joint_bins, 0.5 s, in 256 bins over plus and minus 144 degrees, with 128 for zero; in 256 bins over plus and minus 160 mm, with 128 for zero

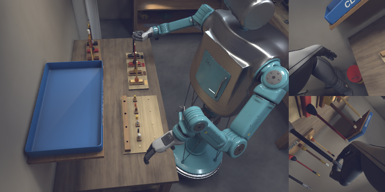R joints -53 34 39 101 8 29 -43, 288 -610 208, 74 -67 -5, 67 74 4, 1, tips 18 34 107, 19 57 107, 6 45 63. L joints 43 17 -10 108 18 -106 15, 537 247 292, 0 0 -100, -100 0 0, 96, tips 15 12 123, 21 -106 124, 4 -106 125. Torso joints 395. Base. Camera 782 552 1104, -30 -56 -77, -90 43 4

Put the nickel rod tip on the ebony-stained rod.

128 128 128 128 128 128 128 13 127 120 130 127 135 131 128 128 128 128 128 128 128 128 128 128 255 128 128 128 128 128 128 128 128 128 128 128 128 128
